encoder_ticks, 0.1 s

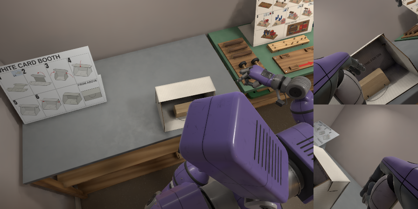R joints 17 49 33 130 79 -56 -12, 461 -296 201, 49 26 -83, 73 39 56, 0, tips 21 44 80, 17 48 125, 6 44 74, -10 40 66. L joints 41 11 -64 138 -35 -88 43, 387 -56 85, 47 -11 -87, -85 19 -49, 96, tips 15 12 123, 21 -106 124, 4 -106 125, -13 -106 122. Torso joints 397. Base. Camera 97 249 960, 46 -18 -87, -40 -92 -1
2241,2608,2422,3526,2952,1409,1908,0,21,44,80,17,48,125,6,44,74,-10,40,66,2511,2179,1318,3617,1651,1045,2542,96,15,12,123,21,-106,124,4,-106,125,-13,-106,122,397,0,0,2048

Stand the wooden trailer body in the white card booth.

2242,2609,2420,3525,2951,1409,1908,0,21,44,80,17,48,125,6,44,74,-10,40,66,2495,2179,1295,3648,1632,1011,2531,96,15,12,123,21,-106,124,4,-105,125,-13,-106,122,397,0,0,2048
